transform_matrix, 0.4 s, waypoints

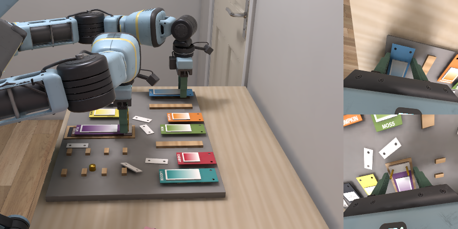R 484 59 850, 2 -1 -100, -5 -100 1, 65. L 680 296 843, 1 0 -100, -4 -100 0, 55. Base. Camera 473 -1041 1410, 12 89 -44, 99 -12 3
right matrix: 0.999 -0.047 0.022 0.484 -0.047 -0.999 -0.006 0.059 0.022 0.005 -1.000 0.850; gripper: 0.065
left matrix: 0.999 -0.038 0.008 0.680 -0.038 -0.999 0.000 0.296 0.008 0.000 -1.000 0.843; gripper: 0.055
base: 0.000 0.000 0.000

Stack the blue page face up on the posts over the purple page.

right matrix: 0.999 -0.048 0.023 0.512 -0.048 -0.999 -0.006 0.021 0.023 0.004 -1.000 0.921
left matrix: 0.999 -0.039 0.008 0.628 -0.039 -0.999 0.000 0.238 0.008 0.000 -1.000 0.872; gripper: 0.045
